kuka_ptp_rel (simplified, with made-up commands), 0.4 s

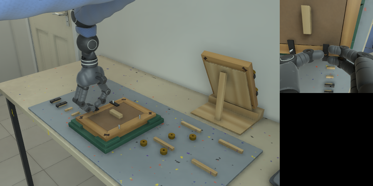R joints 100 28 -115 112 -67 0 -8, 676 -84 76, 0 2 -100, -100 0 0, 8, tips 0 -18 159, 15 13 160, -15 13 161. Torso joints 719. Base. Camera 154 -921 614, 61 66 -44, 73 -68 -1

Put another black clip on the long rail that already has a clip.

PTP_REL {A1 -0.62, A2 -0.17, A3 -0.24, A4 -0.43, A5 0.32, A6 -0.52, A7 -0.28}
GRIP(0.0)
